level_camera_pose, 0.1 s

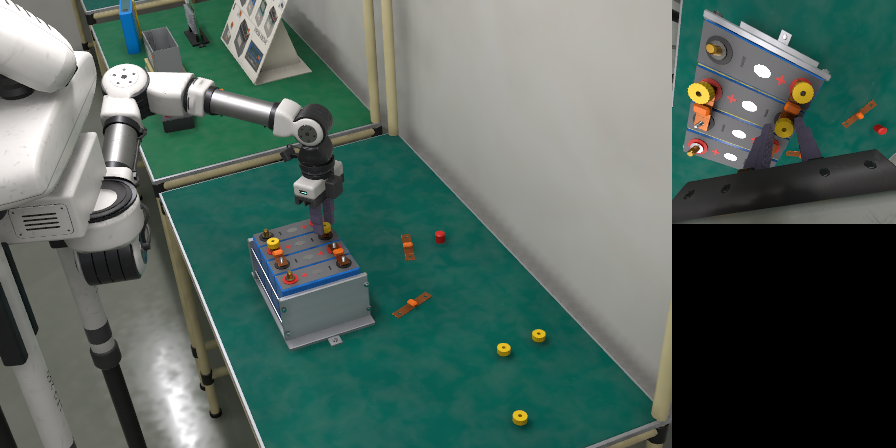R -110 1002 1462, 0 100 -1, 52 1 86, 30. Base. Camera 1160, -5 57 82, 100 8 0
R473750615500600499552501586030 B500500500

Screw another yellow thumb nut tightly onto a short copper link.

R473750616500600499552501586013
